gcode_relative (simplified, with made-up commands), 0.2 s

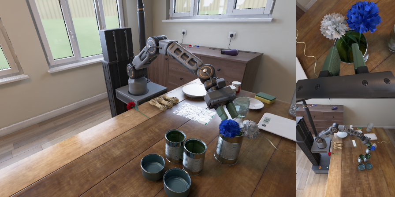R 771 -118 938, 75 -33 -57, -51 -84 -18, 27. Camera 958 -654 1284, -68 57 -47, 66 75 -5

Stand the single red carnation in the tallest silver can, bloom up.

G91 G1 X-18.6 Y5.9 Z15.6 A1.2 B0.0 C-1.0 S27.1
